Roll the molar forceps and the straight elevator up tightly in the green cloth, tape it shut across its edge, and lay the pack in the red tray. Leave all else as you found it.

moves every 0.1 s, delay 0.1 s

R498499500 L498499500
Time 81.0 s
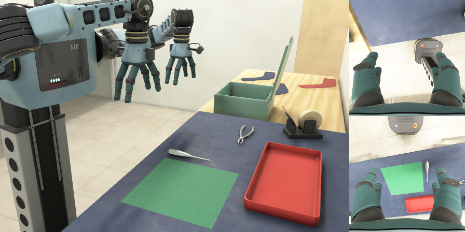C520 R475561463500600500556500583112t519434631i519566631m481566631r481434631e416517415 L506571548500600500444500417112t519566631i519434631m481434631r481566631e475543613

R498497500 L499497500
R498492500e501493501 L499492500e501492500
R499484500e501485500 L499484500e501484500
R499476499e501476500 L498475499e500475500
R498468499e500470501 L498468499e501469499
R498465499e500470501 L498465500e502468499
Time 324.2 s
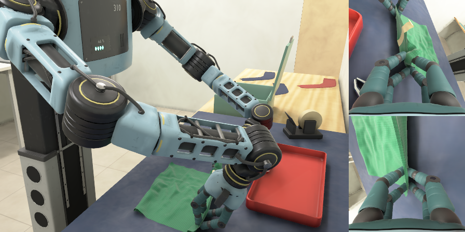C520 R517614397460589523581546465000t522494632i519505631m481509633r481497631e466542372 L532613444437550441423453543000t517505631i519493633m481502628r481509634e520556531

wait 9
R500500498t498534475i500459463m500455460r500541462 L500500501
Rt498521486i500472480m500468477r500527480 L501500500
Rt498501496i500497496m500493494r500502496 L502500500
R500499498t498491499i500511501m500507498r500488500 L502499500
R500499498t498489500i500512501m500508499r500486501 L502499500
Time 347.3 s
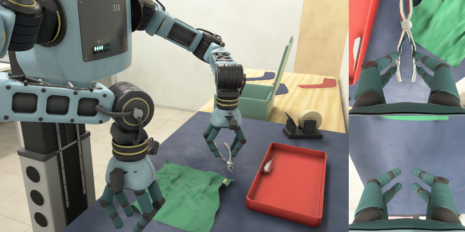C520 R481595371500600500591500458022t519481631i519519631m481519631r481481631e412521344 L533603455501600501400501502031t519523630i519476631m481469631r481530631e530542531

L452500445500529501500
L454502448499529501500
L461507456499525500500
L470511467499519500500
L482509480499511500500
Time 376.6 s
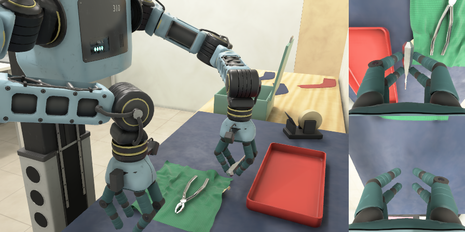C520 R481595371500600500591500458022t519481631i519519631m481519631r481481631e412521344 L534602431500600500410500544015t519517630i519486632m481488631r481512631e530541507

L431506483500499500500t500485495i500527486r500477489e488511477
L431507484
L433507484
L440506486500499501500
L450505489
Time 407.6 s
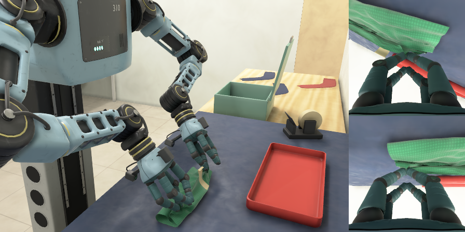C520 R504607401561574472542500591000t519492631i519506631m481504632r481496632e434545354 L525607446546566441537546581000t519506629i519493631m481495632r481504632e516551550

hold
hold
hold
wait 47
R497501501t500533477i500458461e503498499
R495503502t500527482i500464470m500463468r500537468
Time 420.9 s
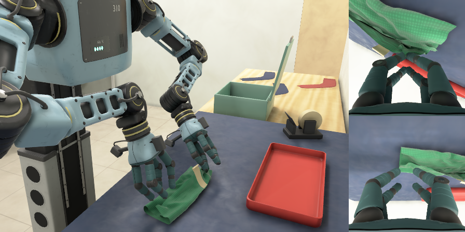C520 R492602407535592484542500591024t519480631i519520631m481520631r481480631e436538350 L525607446546566441538546581000t519506629i519493631m481495632r481504632e516551551

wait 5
L500500501
hold
hold
hold
hold
R499499501500500502500t500494500i500506500m500506500r500494500
R498499502501500503500t500482500i500518500m500518500r500482500
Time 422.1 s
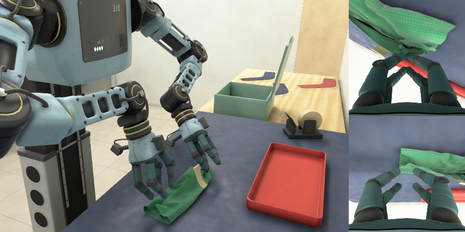C520 R492602407534593484542500591026t519479631i519521631m481521631r481479631e436538350 L525607446546566441538546581000t519506629i519493631m481495632r481504632e516551551

R498499503501500505500t500471500i500529500m500529500r500471500
R498499503502500505500t500465500i500536500m500536500r500464500
R498500502502500505500t500473499i500530499m500530500r500470500
R497500502502500505500t500484499
R497500502501500505500
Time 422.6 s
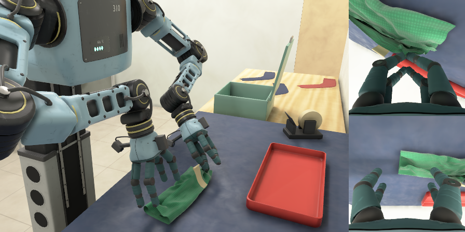C520 R491602408528595487542501591107t519438631i519561632m481562632r481438632e437538351 L525607446546566441538546581000t519506629i519493631m481495632r481504632e516551551

R497500503501500505500
R498500503502500505500
R498499503502500505500
R498499503502500505500
R498500503501500506500
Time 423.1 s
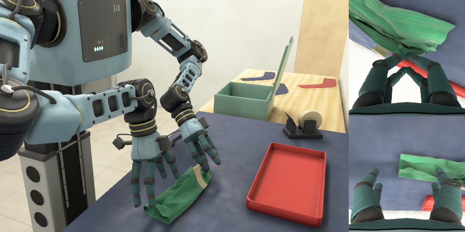C520 R491602409521597489542502591112t519436631i519564631m481565631r481435631e439538351 L525607446546566441538546581000t519506629i519493631m481495632r481504632e516551551

R498500503501500506500
R498500503501500505500
R499500504502500505500
R499501504502500505500
R500501505501501505500
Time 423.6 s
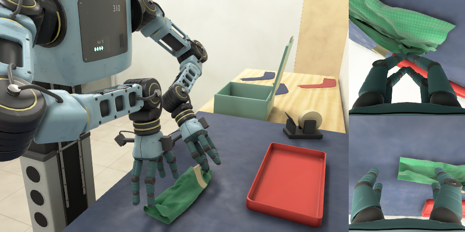C520 R490603410513599491542503591112t519436631i519564631m481565631r481435631e441538352 L525607446546566441538546581000t519506629i519493631m481495632r481504632e516551551

R500501506501501505500
R500502507501500505500
R501502507501500505500
R501502508501500505500
R502502508501500505500
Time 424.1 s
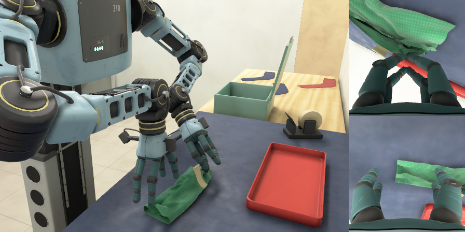C520 R490603413506599492542505591112t519436631i519564631m481565631r481435631e445539354 L525607446546566441538546581000t519506629i519493631m481495632r481504632e516551551

R502503508501500505500
R503503508500501505500
R503503509500501505500
R503503509500501505500
R503503509501500505500
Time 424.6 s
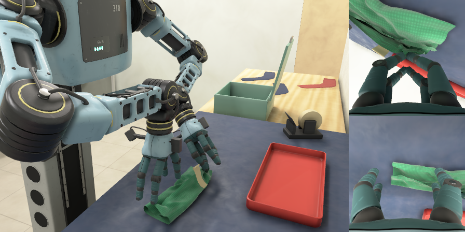C520 R492605416499600493542507590112t519436631i519564631m481565631r481435631e450541357 L525607446546566441538546581000t519506629i519493631m481495632r481504632e516551551

R503503508501500505500
R502503509501500505500
R502503508501500505500
R502503509501500505500
R503502508501500505500
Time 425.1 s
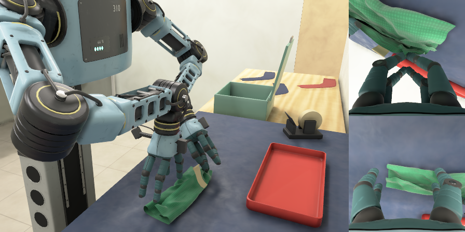C520 R493606419491599494542509590112t519436631i519564631m481565631r481435631e454543361 L525607446546566441538546581000t519506629i519493631m481495632r481504632e516551551

hold
R501501503
hold
hold
hold
R500506499
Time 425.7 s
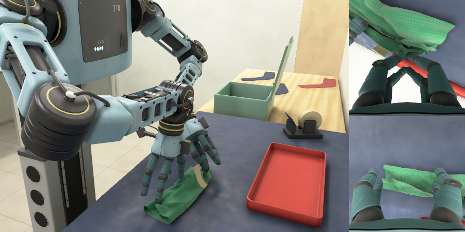C520 R494607421488599494541510591112t519436631i519564631m481565631r481435631e456543362 L525607446546566441538546581000t519506629i519493631m481495632r481504632e516551551

R502512499
R502515499
R502514499
hold
hold
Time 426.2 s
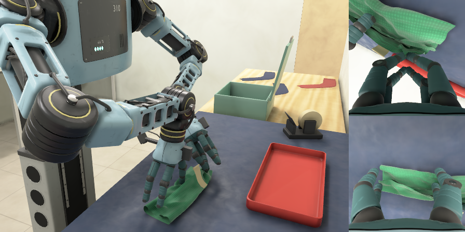C520 R495612420488599494541510591112t519436631i519564631m481565631r481435631e456545363 L525607446546566441538546581000t519506629i519493631m481495632r481504632e516551551

R499501500
hold
Rm500499500
hold
hold
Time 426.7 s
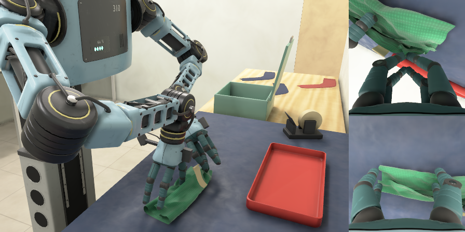C520 R495612420489599495541510591112t519436631i519564631m481565631r481435631e455545363 L525607446546566441538546581000t519506629i519493631m481495632r481504632e516551551

R502500499m500499500
R504500498
R506501497
R506501497
R507501496
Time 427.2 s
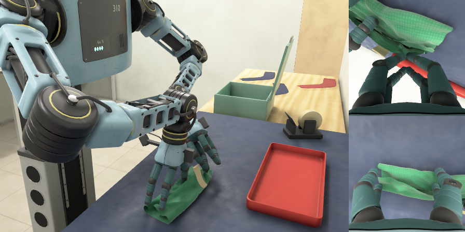C520 R496612420489599495541510591112t519436631i519564631m481564631r481435631e456545363 L525607446546566441538546581000t519506629i519493631m481495632r481504632e516551551

R506501497
R504501497
hold
hold
hold
